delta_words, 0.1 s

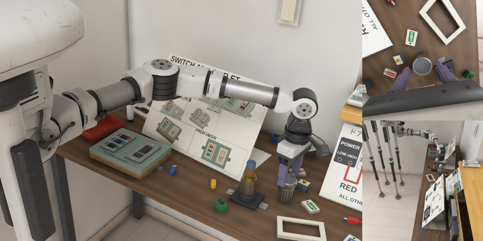R 311 675 898, -1 100 0, -68 -1 -73, 66. Base. Camera 1459, 1 49 87, 100 -2 0

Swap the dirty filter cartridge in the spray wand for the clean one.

R left 9 up 45 cw 1 close 3
